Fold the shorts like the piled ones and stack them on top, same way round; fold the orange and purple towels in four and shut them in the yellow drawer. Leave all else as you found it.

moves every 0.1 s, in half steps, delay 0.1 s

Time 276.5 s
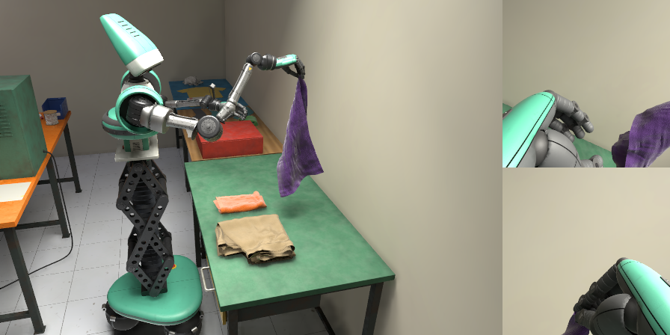C526 R553591670566574516572432517000t514541625i521548625m502548626r487547622l472549610e461635621 L489656737549523416414501450030t515475624i521431625m504431625r487430622l473428609e369663802

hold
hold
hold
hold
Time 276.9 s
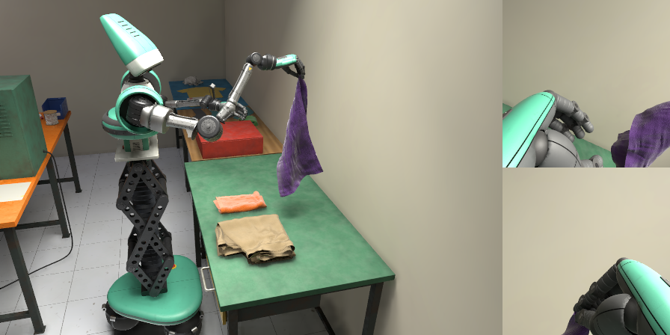C526 R553591670566574516572432517000t514541625i521548625m502548626r487547622l472549610e461635621 L489656737549523416414501450030t515475624i521431625m504431625r487430622l473428609e369663802

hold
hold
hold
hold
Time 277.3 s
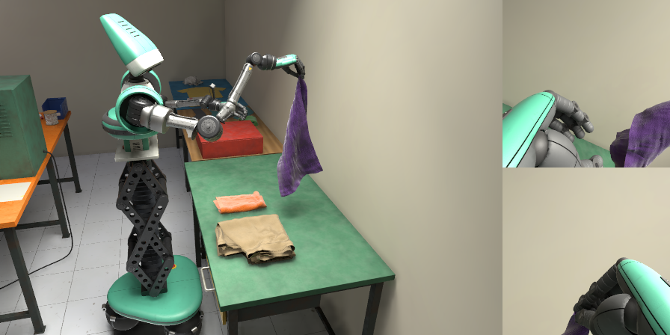C526 R553591670566574516572432517000t514541625i521548625m502548626r487547622l472549610e461635621 L489656737549523416414501450030t515475624i521431625m504431625r487430622l473428609e369663802

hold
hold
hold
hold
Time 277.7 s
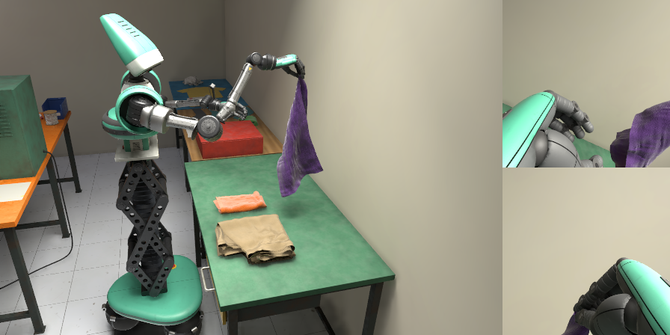C526 R553591670566574516572432517000t514541625i521548625m502548626r487547622l472549610e461635621 L489656737549523416414501450030t515475624i521431625m504431625r487430622l473428609e369663802

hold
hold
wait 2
B499502500
B496508500
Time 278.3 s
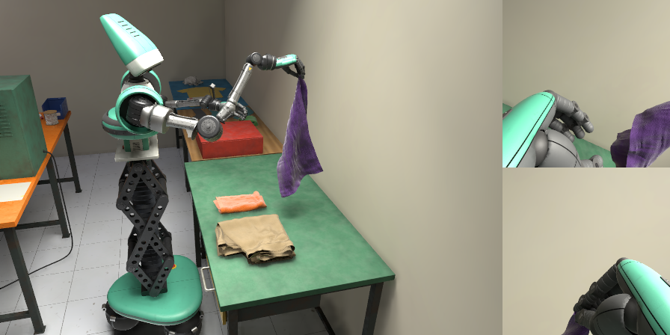C526 R553591670566574516572432517000t514541625i521548625m502548626r487547622l472549610e460635621 L489656737549523416414501450030t515475624i521431625m504431625r487430622l473428609e369663802

R499498501 B491516500
L494498505500500500500 B486524500
B482530501
B479535501
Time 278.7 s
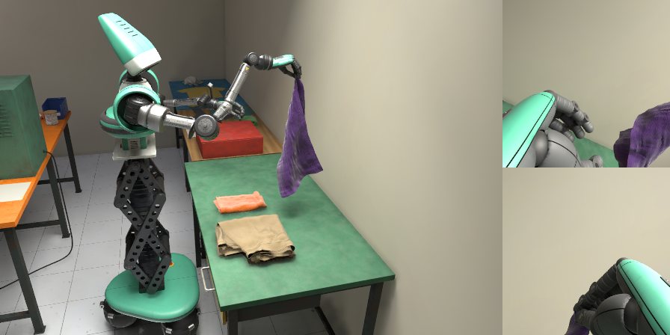C526 R547591678565574516572433517000t514541625i521548625m502548626r487547622l472549610e453635629 L482657745549523416414500450030t515475624i521431625m504431625r487430622l473428609e362663810

B478538501
B478538501
B479536501
B481532501
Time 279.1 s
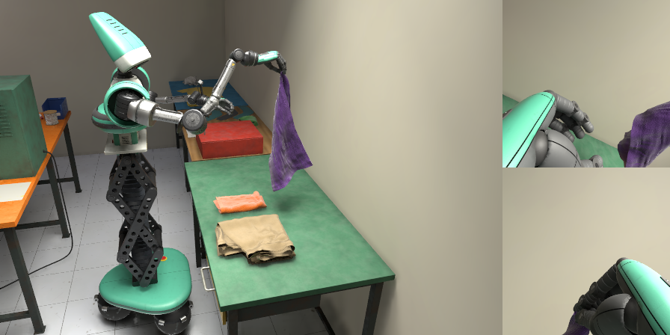C526 R533591693566574516572432517000t514541625i521548625m502548626r487547622l472549610e440635643 L468656760549523416414500449030t515475624i521431625m504431625r487430622l473428609e348663824

B485526500
B489519500
B493512500
hold
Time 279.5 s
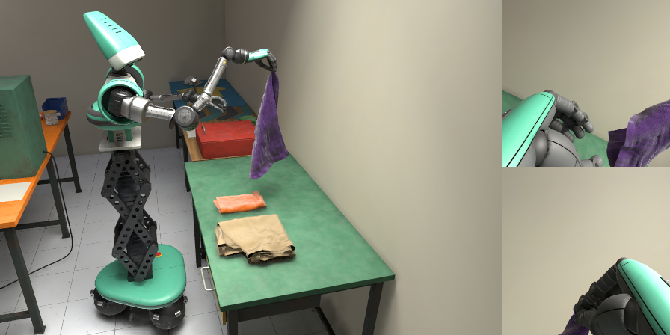C526 R525590701566574516572432517000t514541625i521548625m502548626r487547622l472549610e433635651 L460656768549523416414501449030t515475624i521431625m504431625r487430622l473428609e341663831

hold
hold
hold
hold
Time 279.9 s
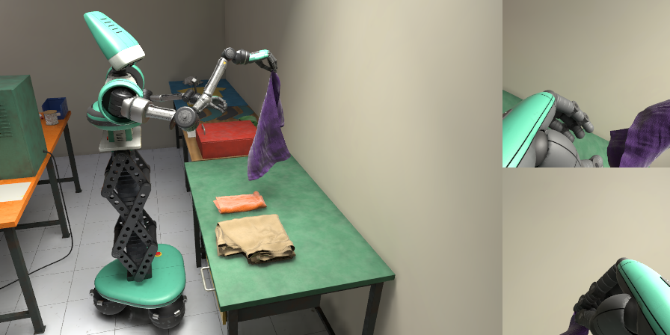C526 R526591700565574516572433517000t514541625i521548625m502548626r487547622l472549610e433635651 L462656766549523416414500449030t515475624i521431625m504431625r487430622l473428609e341663831

hold
hold
hold
hold
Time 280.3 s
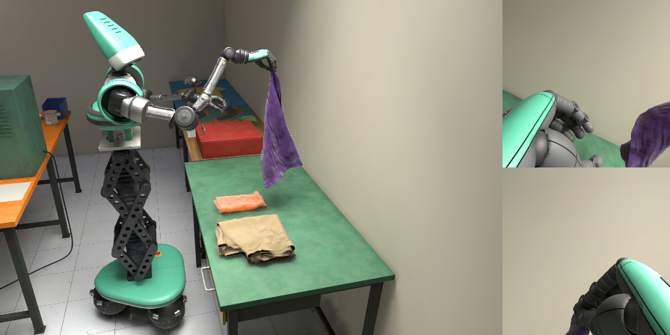C526 R526591700566574516572432517000t514541625i521548625m502548626r487547622l472549610e433635651 L461656767549523416414500449030t515475624i521431625m504431625r487430622l473428609e341663831

hold
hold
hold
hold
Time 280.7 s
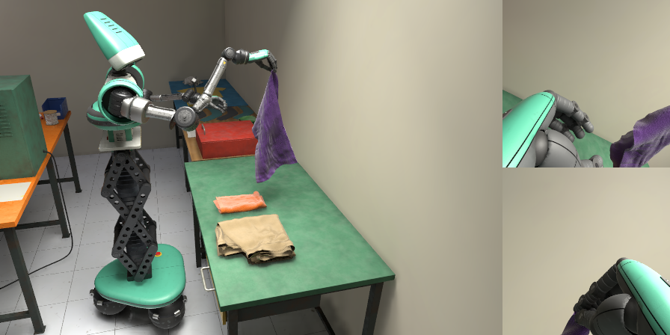C526 R526591700566574516572432517000t514541625i521548625m502548626r487547622l472549610e433635651 L461656767549523416414500449030t515475624i521431625m504431625r487430622l473428609e341663831

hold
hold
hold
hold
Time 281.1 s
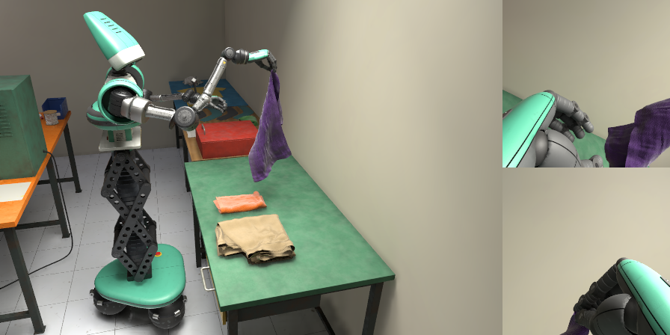C526 R526591700566574516572432517000t514541625i521548625m502548626r487547622l472549610e433635651 L461656767549523416414500449030t515475624i521431625m504431625r487430622l473428609e341663831

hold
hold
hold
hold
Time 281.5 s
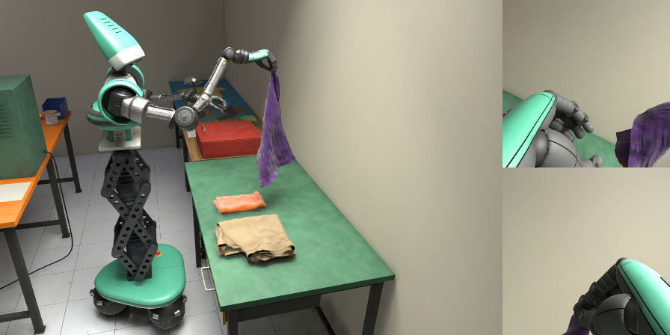C526 R526591700566574516572432517000t514541625i521548625m502548626r487547622l472549610e433635651 L461656767549523416414500449030t515475624i521431625m504431625r487430622l473428609e341663831

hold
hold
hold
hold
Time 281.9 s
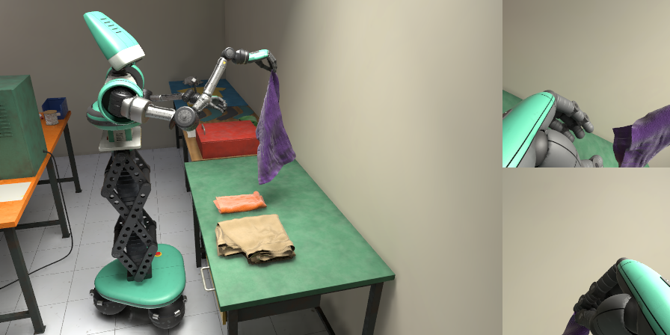C526 R526591700566574516572432517000t514541625i521548625m502548626r487547622l472549610e433635651 L461656767549523416414500449030t515475624i521431625m504431625r487430622l473428609e341663831

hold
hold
R493500504500494500500 L499500501
R483502508499486501500 L497500503500502500500
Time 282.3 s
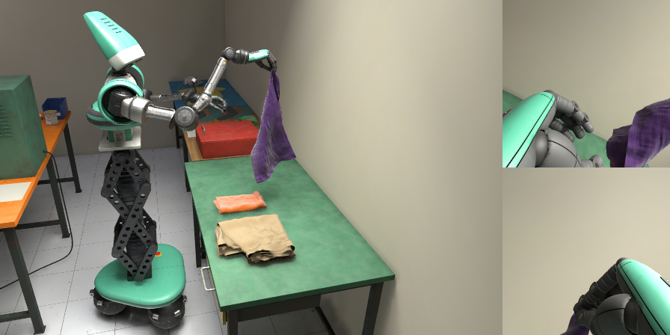C526 R525591701565574517571432519000t514541625i521548625m502548626r487547622l472549610e433635650 L461656767549523416414500449030t515475624i521431625m504431625r487430622l473428609e341663831

R476502512497478503500 L496502504
R471502513497474503500 L494502505500504500500
R470504515497474503500 L493502504
R471504516496474501500 L494502505499504499500
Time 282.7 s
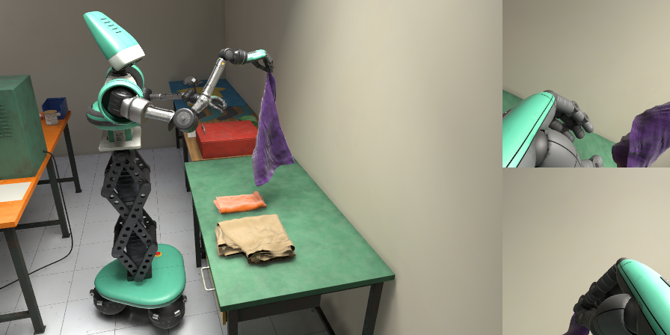C526 R519592704560576527567435534000t514541625i521548625m502548626r487547622l472549610e432637648 L460657768547523415413500452030t515475624i521431625m504431625r487430622l473428609e340660833

R471504516496472501500 L494502505
R473502515497472503500 L493502507500504500500
R473504515497472503500 L493500504
R471504516497472503500 L494500505500504500500
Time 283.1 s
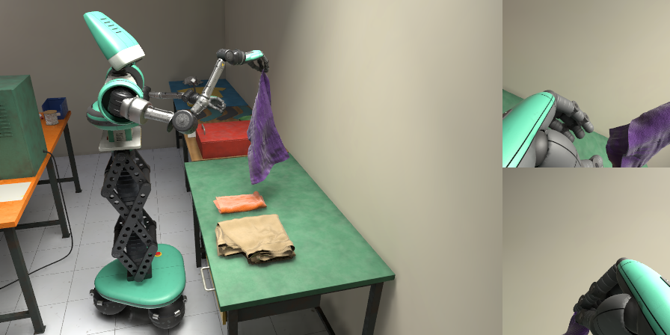C526 R513593708553577535561436547000t514542625i521548625m502548626r487547622l472549610e432637647 L459657769545522414411501453030t515475624i521431625m504431625r487430622l473428609e339657835

R471504516497472503500 L494502505
R471504516497472503500 L494502505500504500500
R471504516497474503500 L493502504497504500500
R471504516497474503500 L494502505497504500500
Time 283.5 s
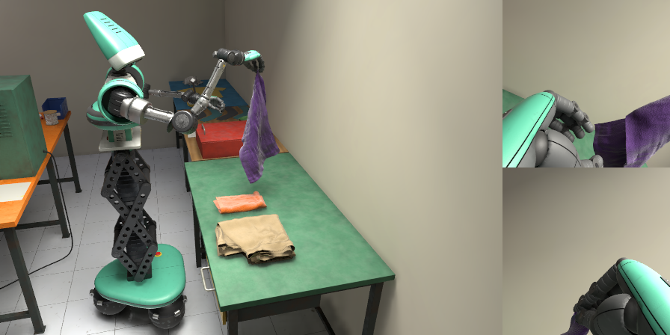C526 R507594711544579543551439560000t514542625i521548625m502548626r487547622l472549610e432638647 L457658770543522412410500456030t515475624i521431625m504431625r487430622l473428609e338653837

R473504518497472503500 L494502505500504500500
R473502518497472503500 L494502505500504500500
R471502516494472503500 L494502505500504500500
R471504516496472501500 L494502505
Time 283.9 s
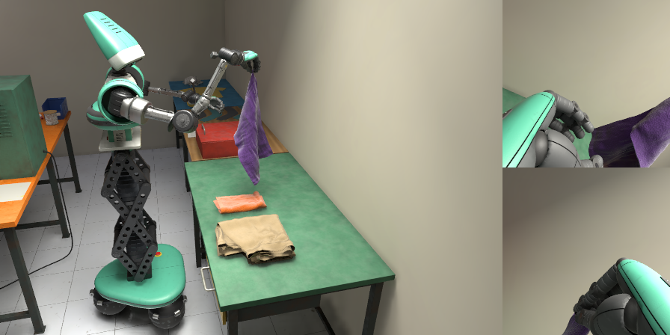C526 R500596715533581549539442571000t514542625i521548625m502548626r487547622l472549610e432637649 L456658771540521411409500459030t515475624i521431625m504431625r487430622l473428609e338648839

R473504518497472503500 L494502505500504500500
R474504516497474503500 L493502504
R474502516497474503500t506536480 L494500505499504499500
R473504518497472503500 L493504504
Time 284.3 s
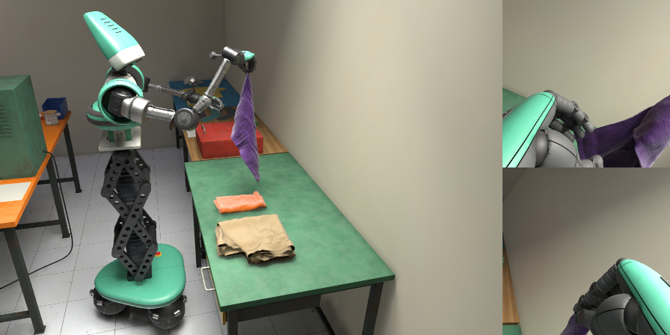C526 R494597719521583552524444579000t514542625i521548625m502548626r487547622l472549610e433635651 L455659772538521410408500461030t515475624i521431625m504431625r487430622l473428609e338642841

R473504518496472501500 L494500505500504500500e507458510
R471504519496472501500 L493502504500504500500e511456512
R473504518496474504500 L494500508e508460509
R473504518496474504500 L494504505500504500500e505466506
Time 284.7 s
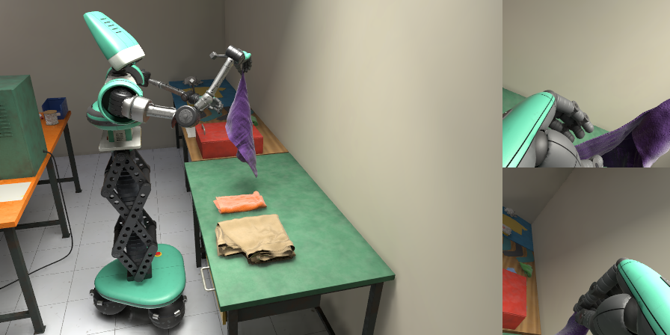C526 R487598724507585553507447584000t514542624i521548625m502548626r487547622l472549610e434633655 L453659774536520409407500463030t515475624i521431625m504431625r487430622l473428609e339634843

R473502518496472501500 L494502505
R473508518496472501500 L494506505499504501500
R471500519497472503500 L493500504
R473502518497474503500 L494500505500504500500
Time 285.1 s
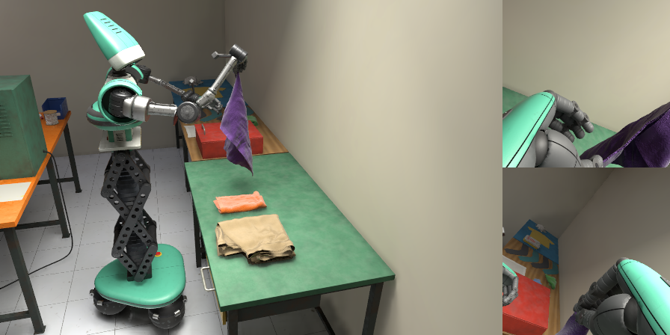C526 R481599727497586551492449586000t514542624i521548625m502548626r487547622l472549610e435630660 L452660775534519408406500465030t515475624i521431625m504431625r487430622l473428609e339630843

R477502513497480503500 L494504503
R486502508499486501500 L497502503500502500500
R493500504500492500500 L497500500
hold
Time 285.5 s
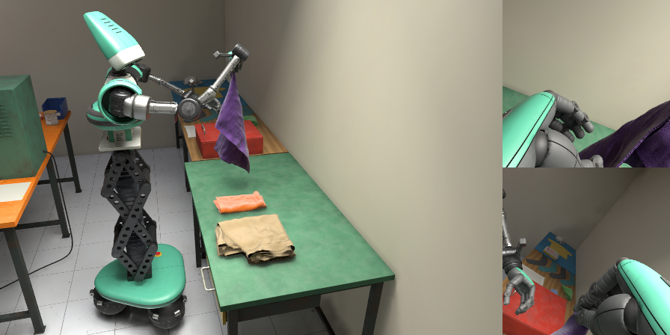C526 R478600729490587549483450585000t514542624i521548625m502548626r487547622l472549610e435628663 L451660775532519407406500467030t515475624i521431625m504431625r487430622l473428609e339628844

hold
hold
hold
hold
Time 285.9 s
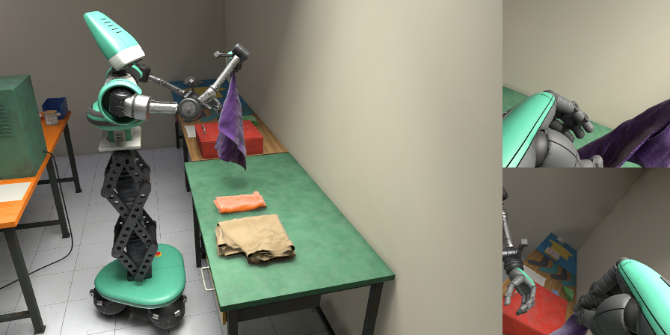C526 R478599729491587549483450585000t514542624i521548625m502548626r487547622l472549610e435628663 L451660775532520407406500467030t515475624i521431625m504431625r487430622l473428609e339628844

hold
hold
hold
hold
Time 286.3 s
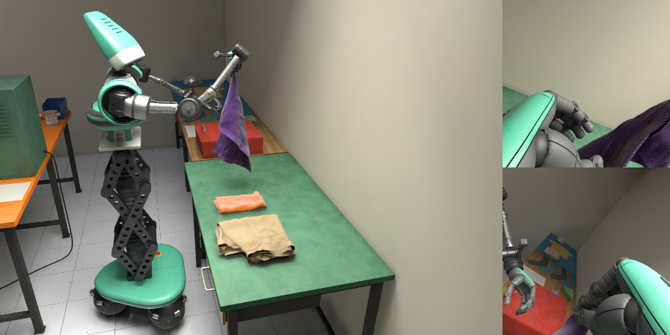C526 R478599729491587549483450585000t514542624i521548625m502548626r487547622l472549610e435628663 L451660775532520407406500467030t515475624i521431625m504431625r487430622l473428609e339628844

hold
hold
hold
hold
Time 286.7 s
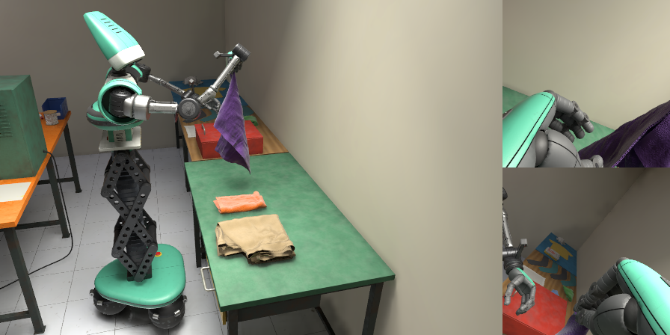C526 R478599729491587549483450585000t514542624i521548625m502548626r487547622l472549610e435628663 L451660775532520407406500467030t515475624i521431625m504431625r487430622l473428609e339628844

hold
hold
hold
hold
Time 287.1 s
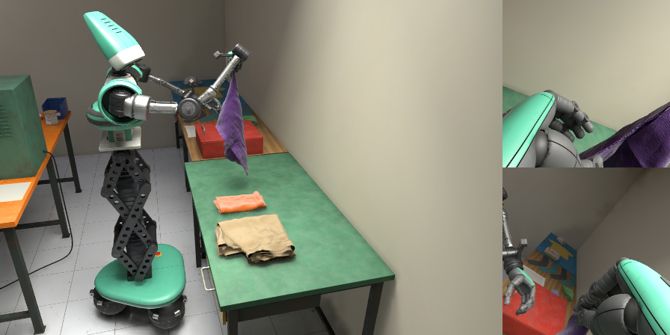C526 R478599729491587549483450585000t514542624i521548625m502548626r487547622l472549610e435628663 L451660775532520407406500467030t515475624i521431625m504431625r487430622l473428609e339628844

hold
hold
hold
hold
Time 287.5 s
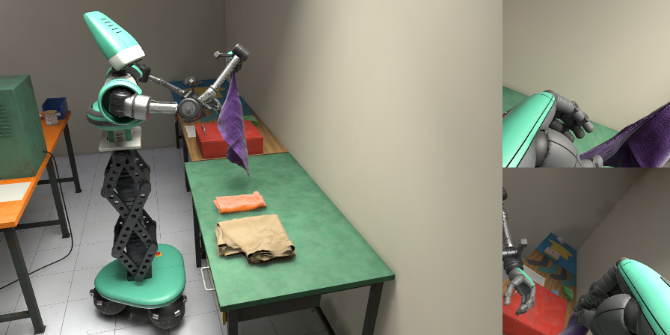C526 R478599729491587549483450585000t514542624i521548625m502548626r487547622l472549610e435628663 L451660775532520407406500467030t515475624i521431625m504431625r487430622l473428609e339628844

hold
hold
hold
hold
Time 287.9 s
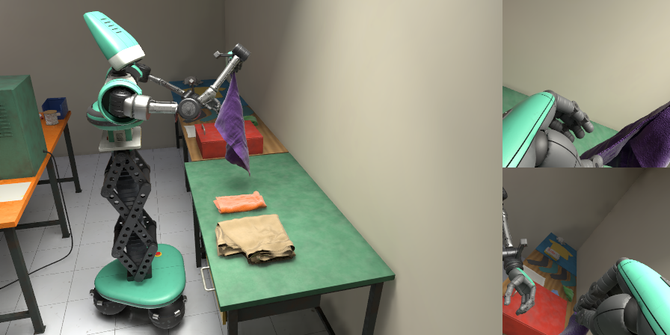C526 R478599729491587549483450585000t514542624i521548625m502548626r487547622l472549610e435628663 L451660775532520407406500467030t515475624i521431625m504431625r487430622l473428609e339628844

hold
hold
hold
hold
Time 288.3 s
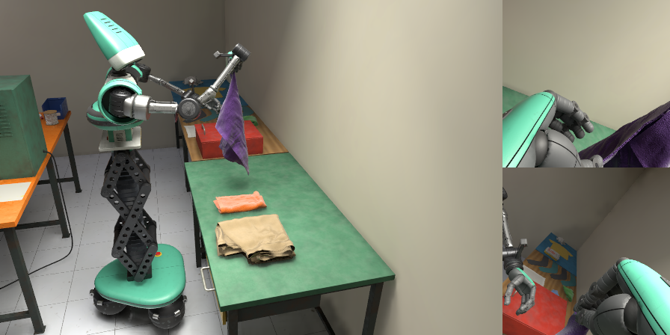C526 R478599729491587549483450585000t514542624i521548625m502548626r487547622l472549610e435628663 L451660775532520407406500467030t515475624i521431625m504431625r487430622l473428609e339628844

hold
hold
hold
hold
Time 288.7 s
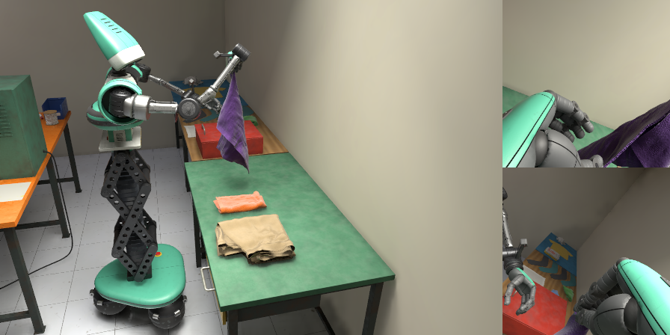C526 R478599729491587549483450585000t514542624i521548625m502548626r487547622l472549610e435628663 L451660775532520407406500467030t515475624i521431625m504431625r487430622l473428609e339628844

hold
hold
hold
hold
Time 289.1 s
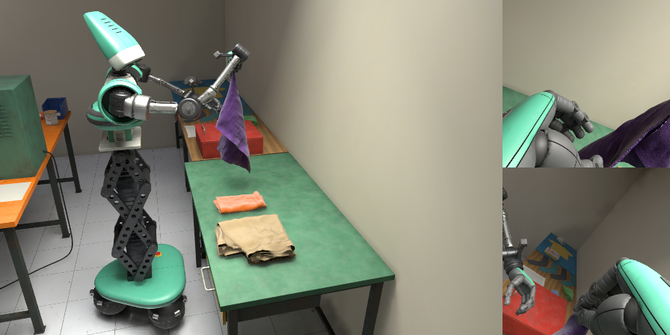C526 R478599729491587549483450585000t514542624i521548625m502548626r487547622l472549610e435628663 L451660775532520407406500467030t515475624i521431625m504431625r487430622l473428609e339628844

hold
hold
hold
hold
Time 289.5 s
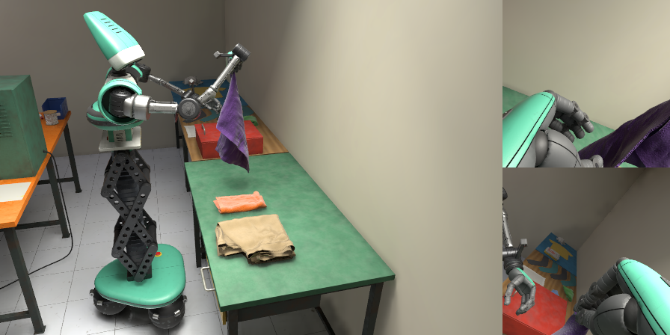C526 R478599729491587549483450585000t514542624i521548625m502548626r487547622l472549610e435628663 L451660775532520407406500467030t515475624i521431625m504431625r487430622l473428609e339628844

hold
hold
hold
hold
